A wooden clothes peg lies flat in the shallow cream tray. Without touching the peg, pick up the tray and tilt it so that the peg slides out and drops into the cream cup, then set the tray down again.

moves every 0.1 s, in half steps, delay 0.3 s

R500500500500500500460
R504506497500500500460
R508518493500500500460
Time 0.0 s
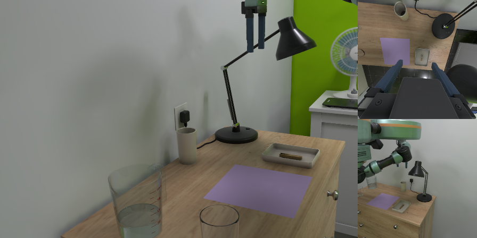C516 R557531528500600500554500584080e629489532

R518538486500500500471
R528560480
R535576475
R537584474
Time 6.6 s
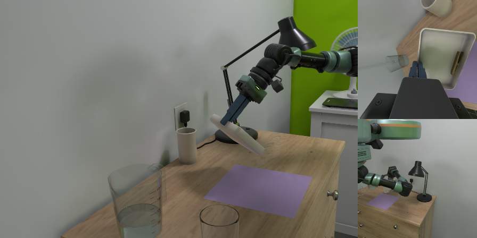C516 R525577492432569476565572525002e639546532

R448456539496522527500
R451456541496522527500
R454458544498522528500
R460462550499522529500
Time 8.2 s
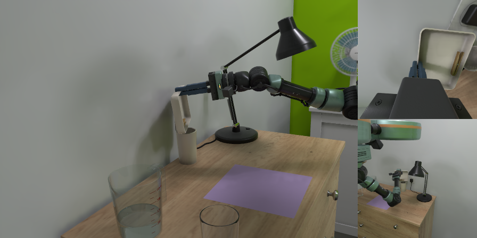C516 R494559524402513515513599499002e628572511

hold
R500500500500500504500
R500502500500500509500e502516481
R502506501501500516500e506528465
R504510500503498521500e509532458
R509510500505500527500e513530460
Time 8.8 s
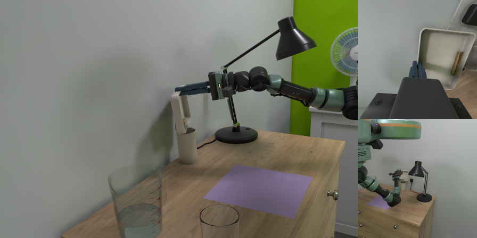C516 R494559524402512515512599499002e629573510

R513508500504500529500e515522469
R520506496504500529500
R526502497504500529500
R529500496504500529500e522500506
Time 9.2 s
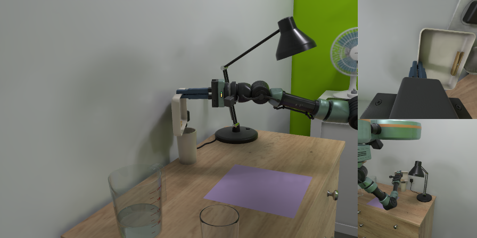C516 R495561524401496515497600501002e631579503

R529502494506500529500
R526504497505500527500
R521504497503498521500e505490518
R514502498502500514500e503488517
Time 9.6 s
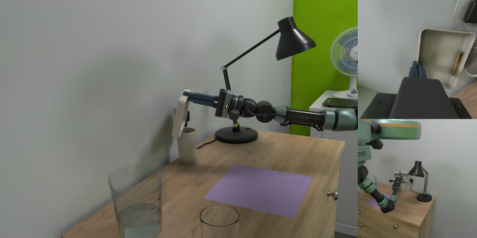C516 R500562523404475514475597504002e635581500

R509500500501500507500
hold
R500500500501500503500
hold
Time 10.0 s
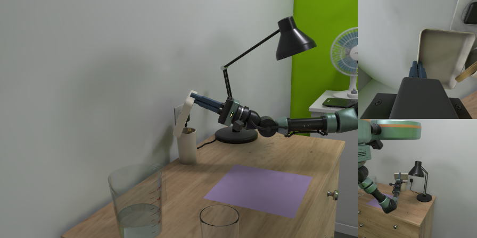C516 R505563523410459514460591506002e637579503

R500500500500500500500
hold
hold
R496498500500500496500
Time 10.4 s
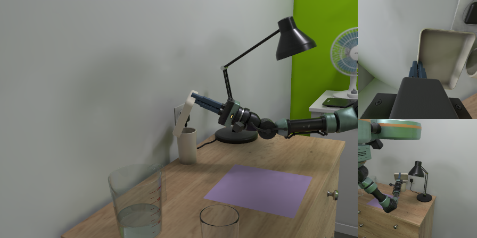C516 R505563523411457513458590506002e636579504

R490494502498500490500
R483492503496500480500
R476488504496500471500
R474486503496500467500
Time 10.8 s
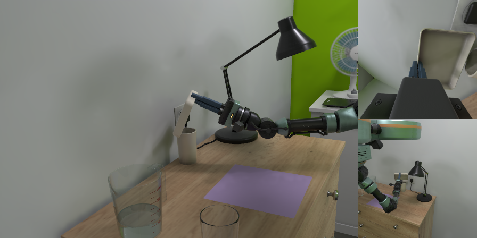C516 R505563523410459513459591506002e637579504

R473486500495500464500
R475488501495500464500
R479492501493500463500
R487482494493498463500
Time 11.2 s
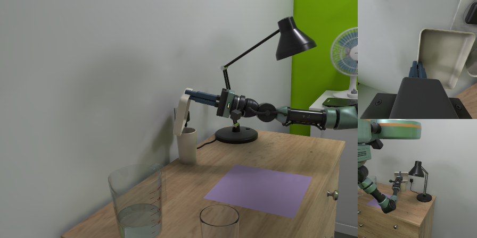C516 R500560524404478514478598504002e636581501

R500472482495496464500
R519478460496490467500
R533490441497482470500
R540510435499478470500
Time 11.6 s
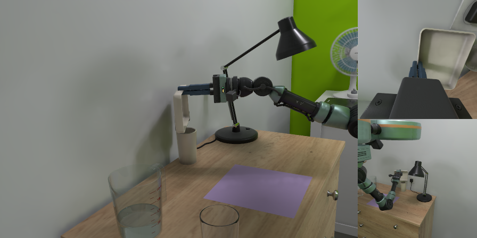C516 R496556522401509513509600499002e625580499

R541526438501476471500
R543538443501476470500
R548542448501476470500
R552546452503476470500
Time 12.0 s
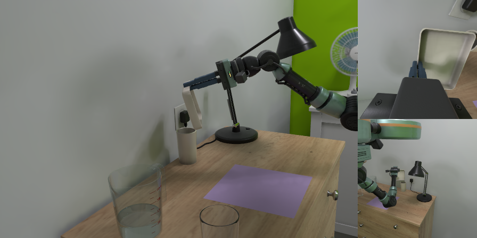C516 R502554512404529502529596499002e625578503

R557548456505476471500
R560550463507476472500
R562550468507476472500
R564550473508476470500
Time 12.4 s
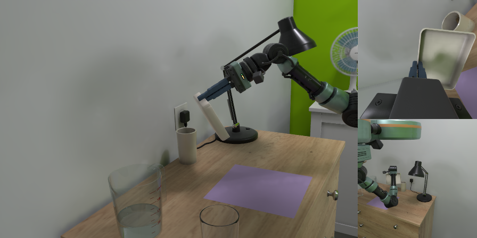C516 R514564499416552485551585510002e629576506

R569550478510476471500
R570552485511478472500
R571552492511478472500
R571550497512476475500
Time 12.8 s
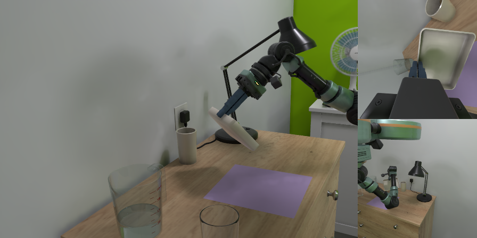C516 R526574493430567476564574523002e632576507

R572550504514476476500
R571548510515478474500e526484519
R571546514517478475500e533468538
R568544520519478476500e538452550
